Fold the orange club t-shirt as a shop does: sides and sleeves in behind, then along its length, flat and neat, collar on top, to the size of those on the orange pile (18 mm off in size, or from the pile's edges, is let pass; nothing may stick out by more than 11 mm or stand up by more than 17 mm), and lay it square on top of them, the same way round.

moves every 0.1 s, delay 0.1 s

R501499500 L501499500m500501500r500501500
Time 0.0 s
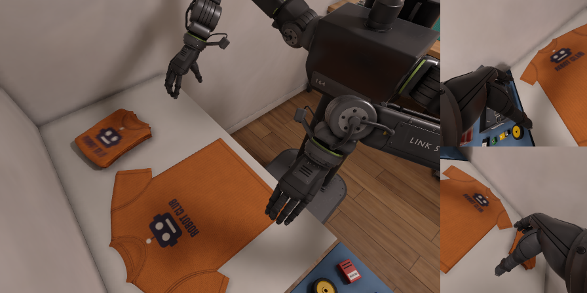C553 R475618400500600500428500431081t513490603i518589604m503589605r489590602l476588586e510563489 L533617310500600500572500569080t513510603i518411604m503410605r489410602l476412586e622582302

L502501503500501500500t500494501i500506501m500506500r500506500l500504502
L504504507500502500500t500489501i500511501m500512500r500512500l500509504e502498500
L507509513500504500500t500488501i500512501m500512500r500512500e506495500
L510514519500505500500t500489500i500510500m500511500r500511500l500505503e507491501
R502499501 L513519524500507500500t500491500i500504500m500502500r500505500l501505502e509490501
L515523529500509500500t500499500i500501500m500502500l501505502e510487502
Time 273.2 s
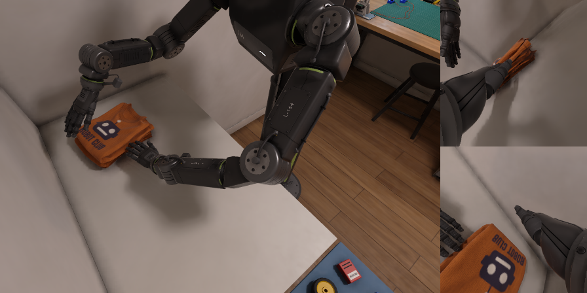C553 R399645391501600502440502420025t547587562i522621581m504629586r485622582l466603572e453621468 L436683377469592525570540441025t546413562i523379581m504371585r485378581l467397571e526617330

L503499481
L497499481
L492499481
L489499482
L487500483
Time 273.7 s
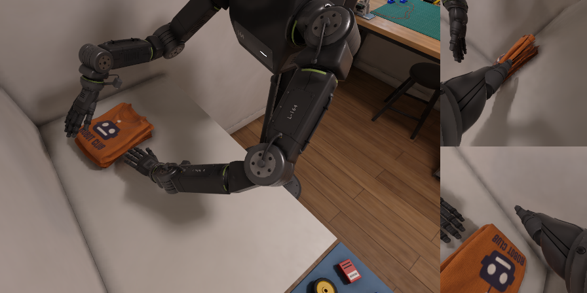C553 R399645391501600502440502420025t547587562i522621581m504629586r485622582l466603572e453621468 L436683369470592526570540441025t546413562i523379581m504371586r485378581l467397571e528617329

L486500484
L487500485
L488499487
L491499489
L493499492
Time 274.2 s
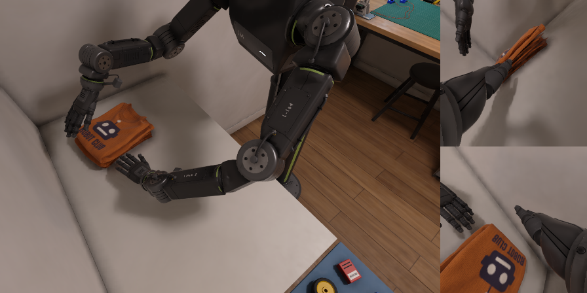C553 R399645391501600502440502420025t547587562i522621581m504629586r485622582l466603572e453621468 L430684363470592526570540441025t546413562i523379581m504371586r485378581l467397571e523617333

hold
hold
hold
hold
L501495501
L502492502
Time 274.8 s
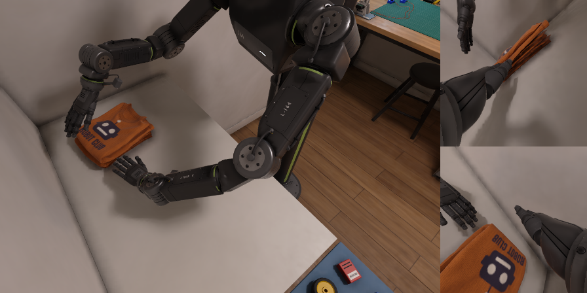C553 R399645391501600502440502420025t547587562i522621581m504629586r485622582l466603572e453621468 L428684361469592526570540441025t546413562i523379581m504371586r485378581l467397571e521617334

L503486504
L505482505
L508478509
L509476513
L509480520
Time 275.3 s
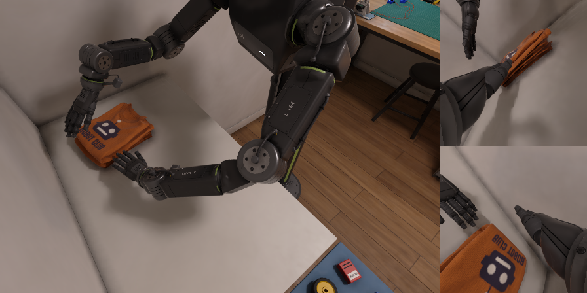C553 R399645391501600502440502420025t547587562i522621581m504629586r485622582l466603572e453621468 L430678363469592525570540441025t546413562i523379581m504371586r485378581l467397571e523614329

L505484525
L501489529
L498491530
L496493531
L495494531
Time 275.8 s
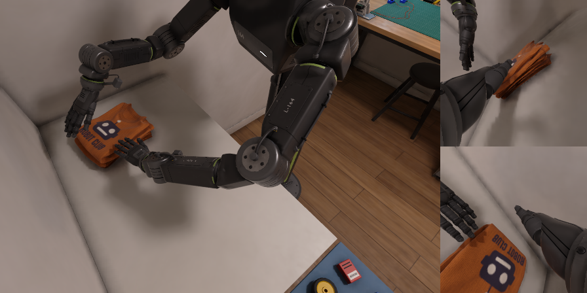C553 R399645391501600502440502420025t547587562i522621581m504629586r485622582l466603572e453621468 L431672373469592525570540441025t546413562i523379581m504371586r485378581l467397571e523609326

L493495531
L492496531
L491497531
L490499531
L490501530
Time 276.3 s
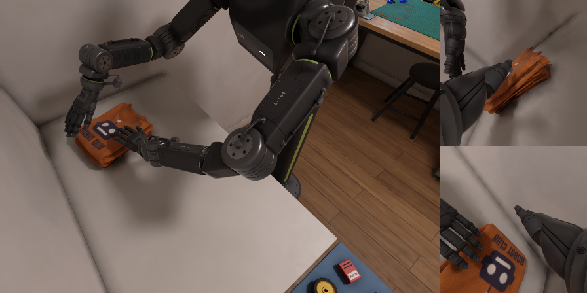C553 R399645391501600502440502420025t547587562i522621581m504629586r485622582l466603572e453621468 L427671386470592526570540441025t546413562i523379581m504371586r485378581l467397571e515606329

L490503529
L490508526
L491513522
L493517515
L497520509
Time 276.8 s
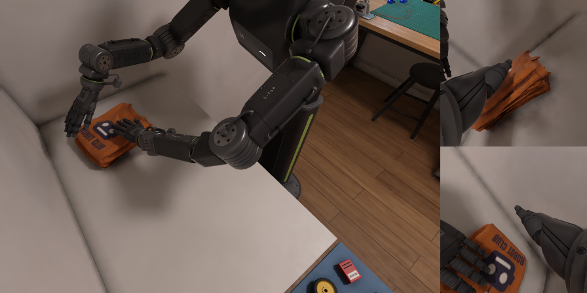C553 R399645391501600502440502420025t547587562i522621581m504629586r485622582l466603572e453621468 L423674396470592526570540441025t546413562i523379581m504371586r485378581l467397571e509607337

L499518504
L501514502
L501509500
hold
hold
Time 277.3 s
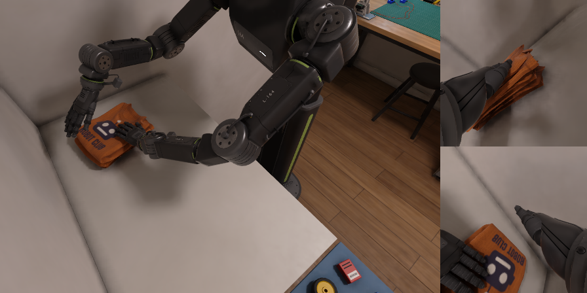C553 R399645391501600502440502420025t547587562i522621581m504629586r485622582l466603572e453621468 L422681398470592526570540441025t546413562i523379581m504371586r485378581l467397571e510614344

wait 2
L502499499
L503499499
L504499497
L505499496
L506499495
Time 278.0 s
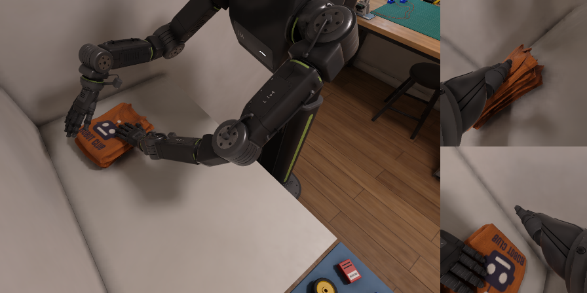C553 R399645391501600502440502420025t547587562i522621581m504629586r485622582l466603572e453621468 L423681397469592526570540441025t546413562i523379581m504371586r485378581l467397571e510615343

L506499495
L506499496
L504499497
hold
hold
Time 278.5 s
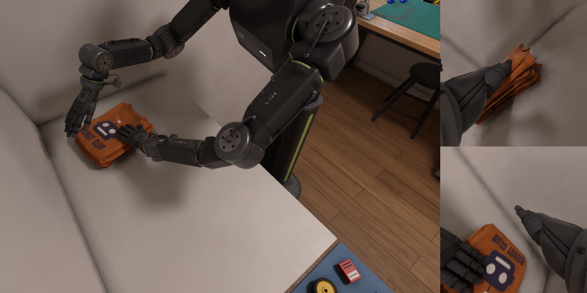C553 R399645391501600502440502420025t547587562i522621581m504629586r485622582l466603572e453621468 L424681395469592525570540441025t546413562i523379581m504371586r485378581l467397571e512614341

L502499500
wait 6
L501500500
L502502500
L502503499
L504502498
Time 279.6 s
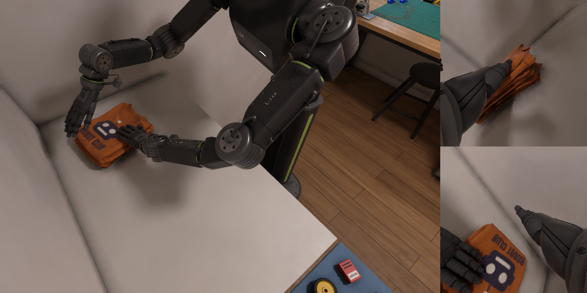C553 R399645391501600502440502420025t547587562i522621581m504629586r485622582l466603572e453621468 L425681395469592526570540441025t546413562i523379581m504371586r485378581l467397571e512615341

L505501497
L506500496
L506500495
L506499495i499500500r500501501
L505499496
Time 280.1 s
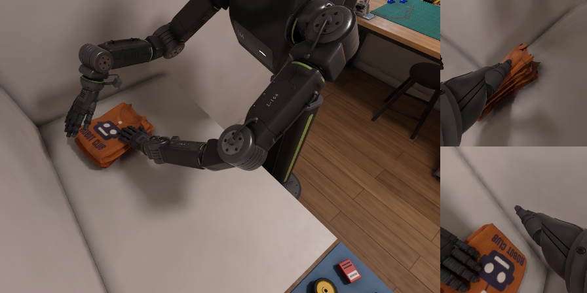C553 R399645391501600502440502420025t547587562i522621581m504629586r485622582l466603572e453621468 L426682394469592526570540441025t546413562i523379581m504371585r485378581l467397571e513615340

L505499497i499501501l499500501
Lr501501501
L503500498
Ll500500499
hold
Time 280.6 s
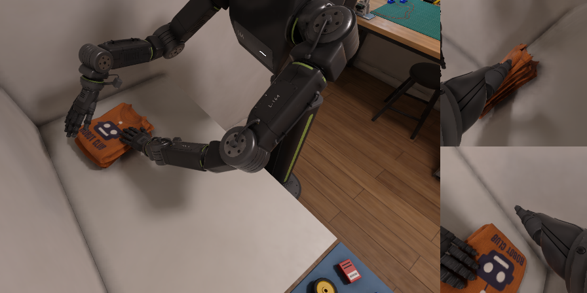C553 R399645391501600502440502420025t547587562i522621581m504629586r485622582l466603572e453621468 L427682393469592526570540441025t546413562i522379581m504371585r485378581l466396571e514615339

Li500501500r500501502
hold
Ll500499499
Li501501501m500501501r499501500l500499498
Li501501502r499500499l500499498
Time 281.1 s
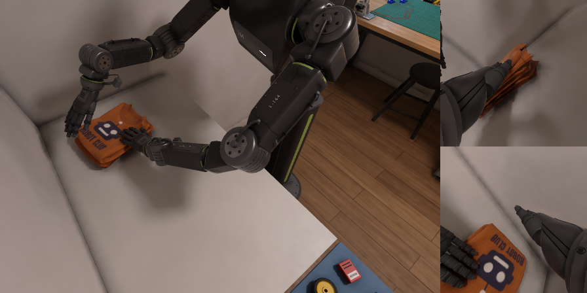C553 R399645391501600502440502420025t547587562i522621581m504629586r485622582l466603572e453621468 L427682393469592526570540441025t546413562i522380581m504371585r486378582l467397572e515615339

L501501500l499499497
L501502500i500500501r499500499l499499497
L501504501501500500500l499499497
L501505501501500501500r499500499l499499496
L501505501r499500498l499498495
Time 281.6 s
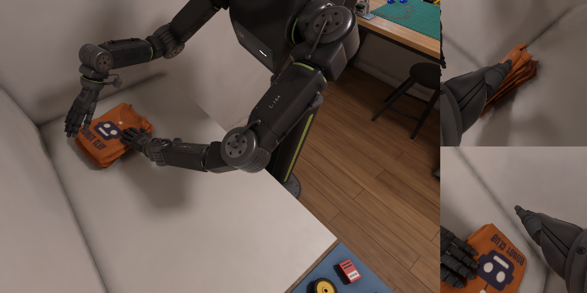C553 R399645391501600502440502420025t547587562i522621581m504629586r485622582l466603572e453621468 L427682393469591526570540441025t546413562i523379581m504371585r486379583l466397572e515616339

L501505500501500501500m500502501r499500498l499498494
L501505500r499500497l500500499
Lr499499496l501502504
Lt499499501m500502503r499499496
Lm500503504r499501500
